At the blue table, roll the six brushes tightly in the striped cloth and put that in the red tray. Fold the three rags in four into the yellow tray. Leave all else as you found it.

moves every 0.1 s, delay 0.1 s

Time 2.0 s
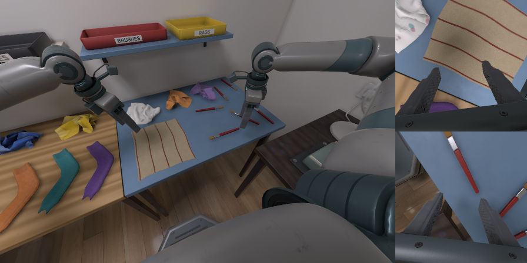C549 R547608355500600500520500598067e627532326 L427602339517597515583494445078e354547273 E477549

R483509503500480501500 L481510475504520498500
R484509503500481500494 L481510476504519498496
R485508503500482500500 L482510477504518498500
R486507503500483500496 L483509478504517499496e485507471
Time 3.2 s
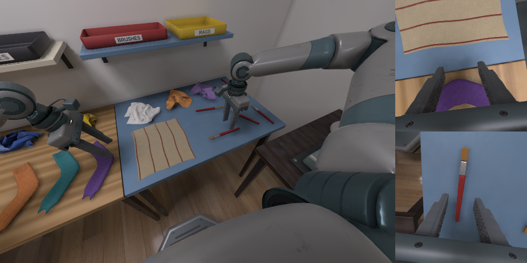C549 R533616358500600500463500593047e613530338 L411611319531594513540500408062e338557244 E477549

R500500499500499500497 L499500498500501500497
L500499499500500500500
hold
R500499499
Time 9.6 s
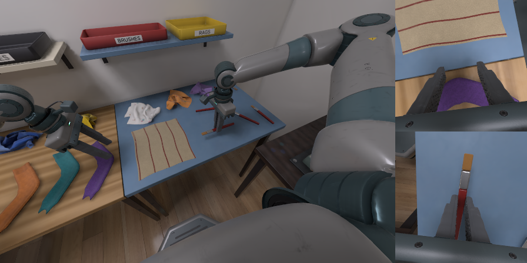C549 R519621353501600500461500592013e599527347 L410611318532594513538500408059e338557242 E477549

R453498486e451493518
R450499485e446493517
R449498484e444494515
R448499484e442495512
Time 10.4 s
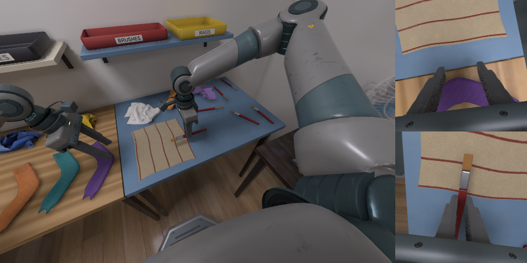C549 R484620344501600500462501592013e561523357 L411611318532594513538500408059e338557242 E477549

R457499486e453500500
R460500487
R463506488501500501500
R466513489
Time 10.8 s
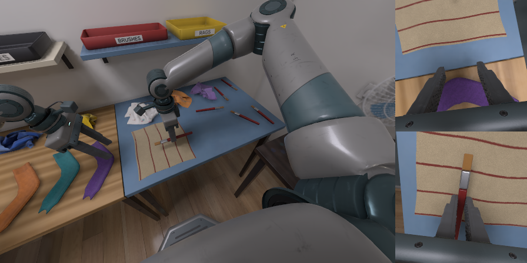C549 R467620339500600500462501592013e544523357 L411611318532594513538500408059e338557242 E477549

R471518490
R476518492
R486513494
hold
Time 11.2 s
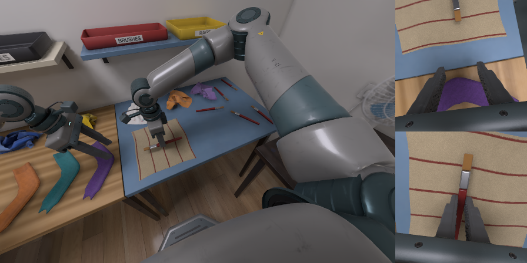C549 R456626335500600500462500592013e531527357 L411611318532594513538500408059e338557242 E477549

hold
hold
hold
hold
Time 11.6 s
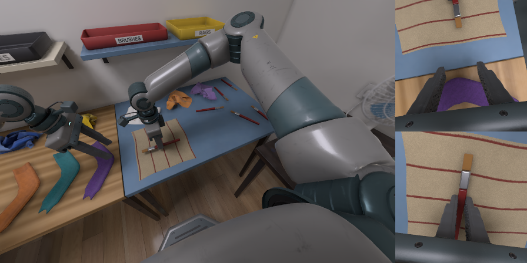C549 R454628335500600500462500592013e529529357 L411611318532594513538500408059e338557242 E477549

hold
R501499500
hold
hold
R502499500
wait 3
R501502500
R501505499
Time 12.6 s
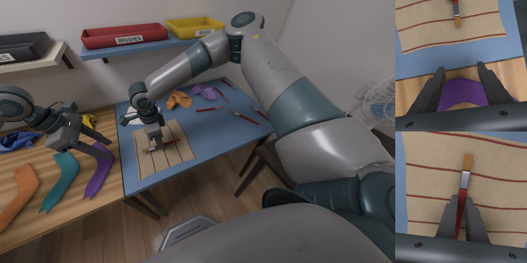C549 R454628335500600500462500592013e529529357 L411611318532594513538500408059e338557242 E477549

R501508499e496504500
R501509499
R501508500
R501506500
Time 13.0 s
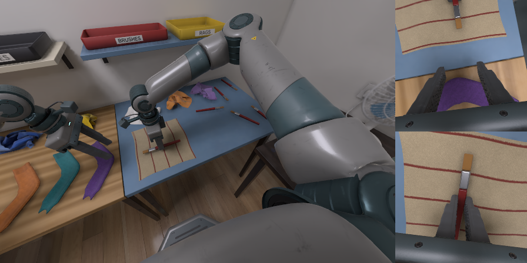C549 R454630335500600500462500592013e528529357 L411611318532594513538500408059e338557242 E477549

R501503500
hold
hold
hold
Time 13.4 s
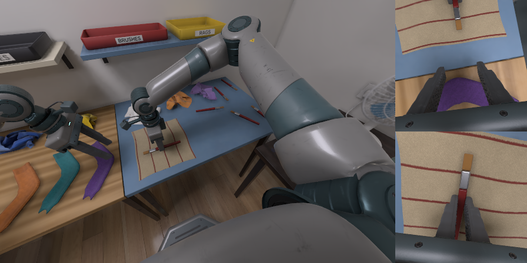C549 R454632335500600500462500592013e528531357 L411611318532594513538500408059e338557242 E477549

R501499499500500500515
hold
hold
R501499500
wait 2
R502490500
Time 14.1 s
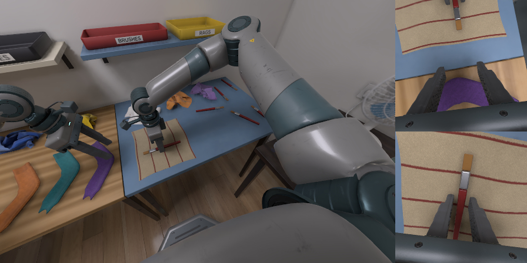C549 R454632335500600500462500592028e528531357 L411611318532594513538500408059e338557242 E477549

R503481500
R504474501
R505474502500500500503
R508479506
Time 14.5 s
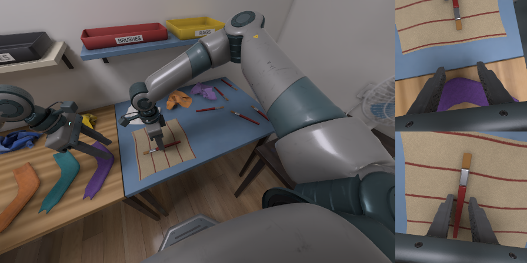C549 R455627335500600500462500592028e530528357 L411611318532594513538500408059e338557242 E477549

R511484512
R517489520500501500500e521495502
R523491528500502500503e527495502
R529492535
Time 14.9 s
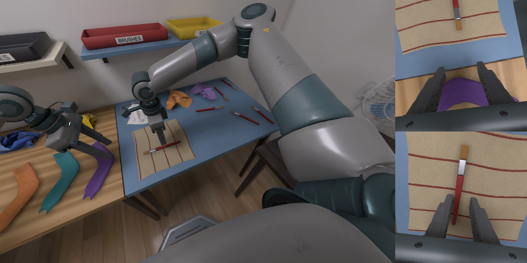C549 R458621339500600500462500592031e535524357 L411611318532594513538500408059e338557242 E477549

R533492540500502500500
R537493545500503500500
R539494548500503500503
R539495548500503500500e538505500
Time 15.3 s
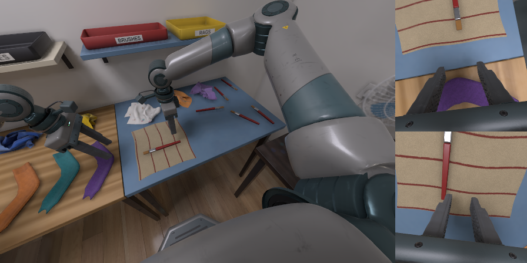C549 R469618353500600500465500594034e549524358 L411611318532594513538500408059e338557242 E477549

R539495548500503499500e534504499
R538496545501503499500e530504498
R536497541501503500500e528506498
R536499538501503500500e525507498
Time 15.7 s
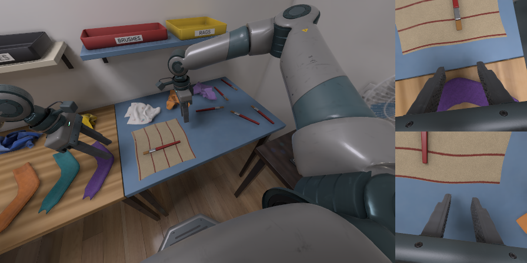C549 R483617371500600500468500595037e563526357 L411611318532594513538500408059e338557242 E477549

R536501536500503500500e523508498
R537503536500504500500e521509498
R537505536500504500503
R537505535501504500500
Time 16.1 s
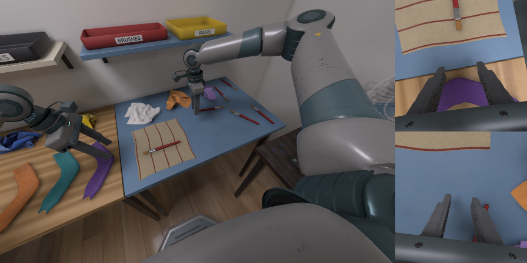C549 R496617384500600499472500596037e573528356 L411611318532594513538500408059e338557242 E477549

R536506534501503499500
R534506531501503499500
R531506528501503500500e510508499
R526505523e506506500
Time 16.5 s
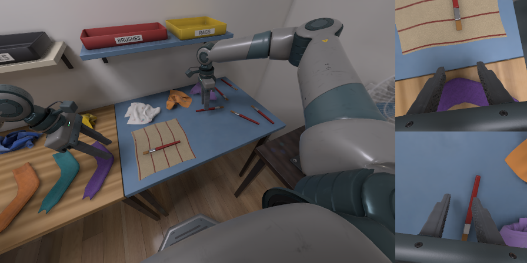C549 R509619397500600500476500597040e580532355 L410611318532594513538500408059e338557242 E477549

R520504518500502500500
R512502510
hold
hold
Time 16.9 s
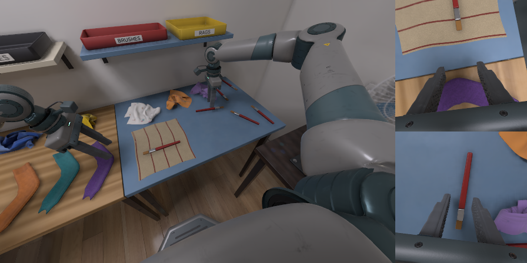C549 R516622404500600499479501598040e582534355 L410611318532594513538500408059e338557242 E477549

hold
hold
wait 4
R500503499
R500508499501500500496
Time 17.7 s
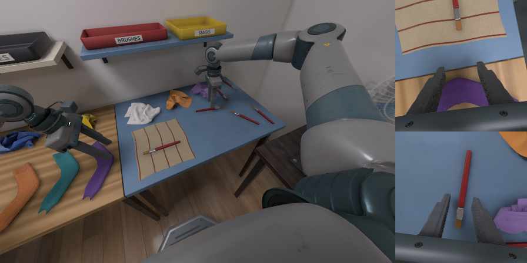C549 R517622405500600500479500598040e583534355 L410611318532594513538500408059e338557242 E477549

R501513500
R501516500500499500500
R502517500
R501517500
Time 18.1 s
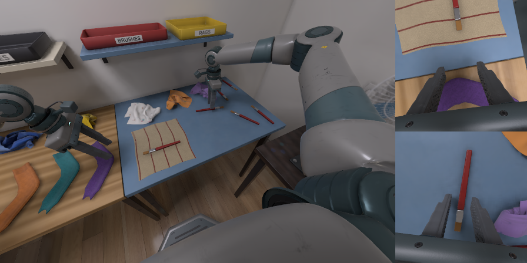C549 R517626405500600500479500598036e582536355 L410611318532594513538500408059e338557242 E477549

R501514501
R501511500500500500497
R501506500
hold
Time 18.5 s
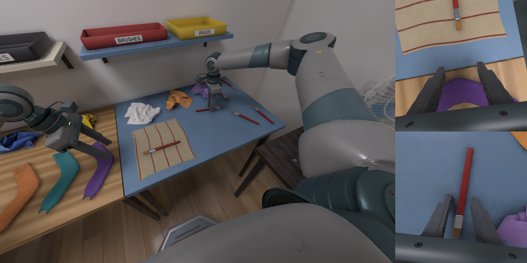C549 R517632405500600500478500598034e582539356 L411611318532594513538500408059e338557242 E477549

hold
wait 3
R500499499500500500495
hold
R500499499500500500495
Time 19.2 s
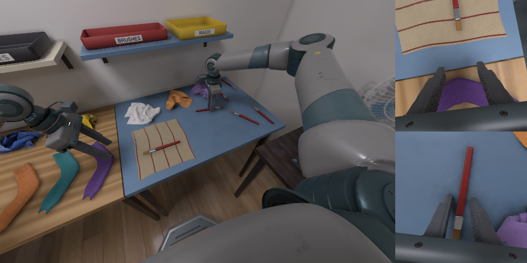C549 R517632405500600500478500598028e582540356 L410611318532594513538500408059e338557242 E477549

hold
R501499499501500500495
hold
R501499499500500500495
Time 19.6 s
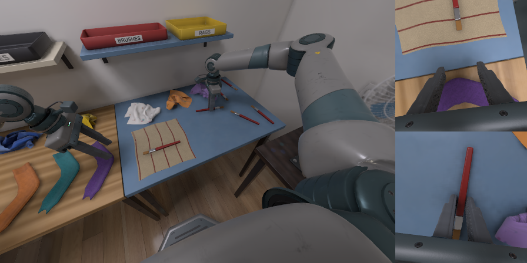C549 R517632405500600500478500598018e582540356 L410611318532594513538500408059e338557242 E477549

hold
R500499499500500500496
hold
R500499499500500500496
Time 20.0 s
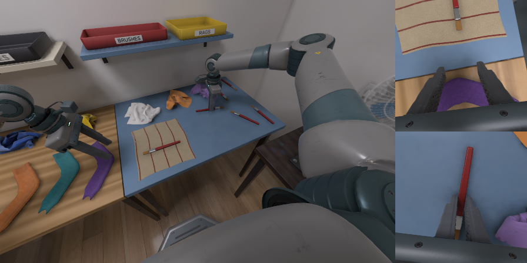C549 R517632405500600500478500598014e582540356 L410611318532594513538500408059e338557242 E477549

R500499499500500500505
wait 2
R499488498e497493500
R498478496e498488499
R496471494e499485498
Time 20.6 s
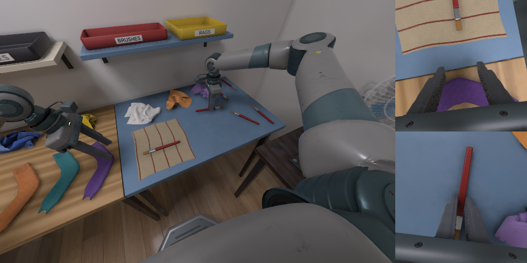C549 R517631405500600500478500598013e582539356 L410611318532594513538500408059e338557242 E477549

R495473492e498486498
R492481489e497491499
R488490485e494495501
R483495480500499500500e492497502
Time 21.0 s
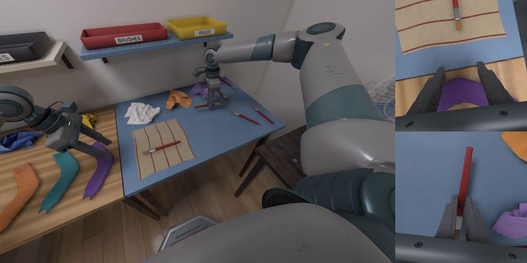C549 R515622402500600500478500598013e582533355 L410611318532594513538500408059e338557242 E477549

R478496475500498500500e490496502
R473497469500498500500e486495503
R469497465500498500500e482495504
R465497461500497500500e480494504
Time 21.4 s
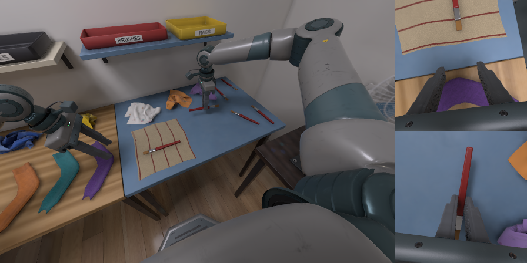C549 R506621393500600501476500597013e579532355 L410611318532594513538500408059e338557242 E477549

R463498458499496501500e475495505
R461498456499496501500
R460498454499497500500
R458498454500497500500
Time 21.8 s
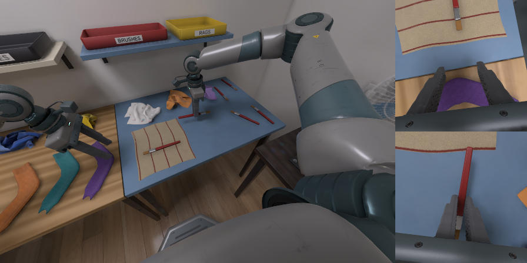C549 R492621378500600500472500596013e572529357 L411611318532594513538500408059e338557242 E477549

R458498454500496500500e461495504
R459498455500496501500e460493502
R460498456499496501500e459494501
R463499458499497501500
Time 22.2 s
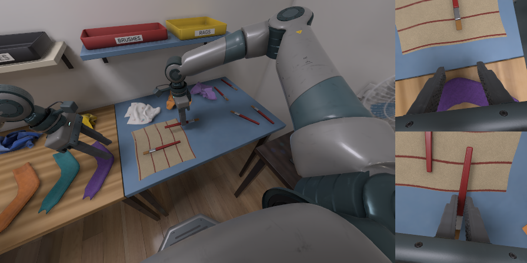C549 R477620362500600501468499595013e559526358 L411611318532594513538500408059e338557242 E477549

R465499461499497500500
R468500466500497500500
R471500470
R475504474500498501500e470503498
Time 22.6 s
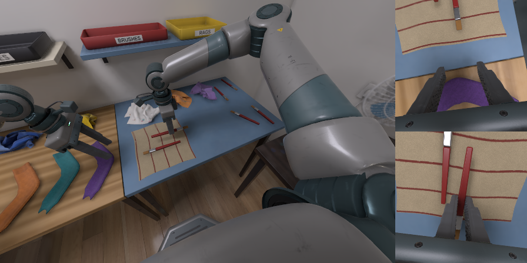C549 R464620349501600500464500593013e545525358 L411611318532594513538500408059e338557242 E477549

R477509476500498501500e472505498
R481515480e473508498
R486517485
R492515492
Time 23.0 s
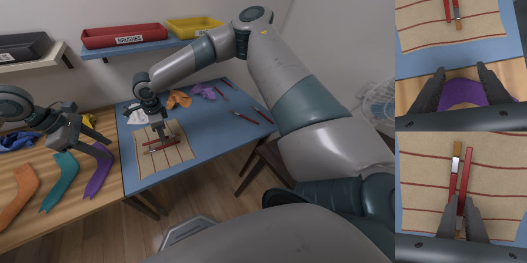C549 R456624341501600500462500593013e534526357 L411611318532594513538500408059e338557242 E477549

R497511496
R501507499
R502506500
R502505500
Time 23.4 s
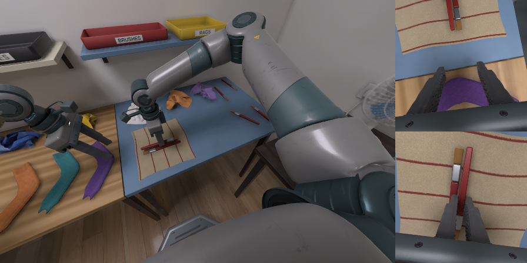C549 R454628339500600500462500593013e530529357 L411611318532594513538500408059e338557242 E477549

R501504500
hold
hold
hold
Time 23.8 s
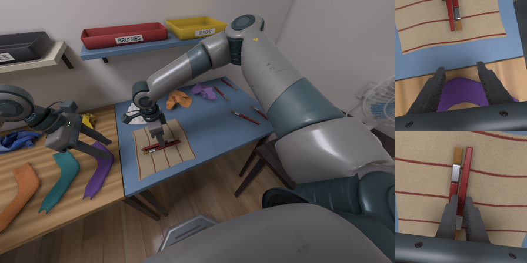C549 R454630339500600500462500593013e530530357 L411611318532594513538500408059e338557242 E477549

hold
hold
R502499500
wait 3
R501499499500499500511
hold
